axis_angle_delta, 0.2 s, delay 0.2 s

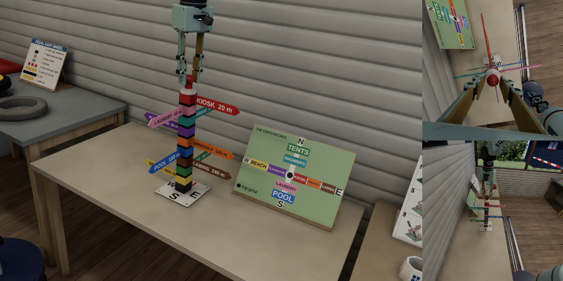R 545 -683 497, 0 0 -100, -95 31 0, 46. Camera -446 -1371 839, 78 45 -44, 53 -84 8

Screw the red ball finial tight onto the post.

position: 0.0 0.0 0.0; rotation: -0.10 -0.07 0.99 4.0
